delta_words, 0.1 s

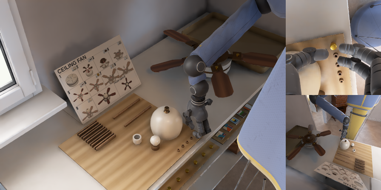R 207 1154 1042, 0 100 0, 52 -1 -85, 18, tips 0 -21 159, 15 20 160, -15 20 160. Base. Camera 1996, -2 66 75, 100 3 0

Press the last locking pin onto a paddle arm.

R left 2 down 13 tipaway 0 close 1t500500500i500499500m500500500 B500500500
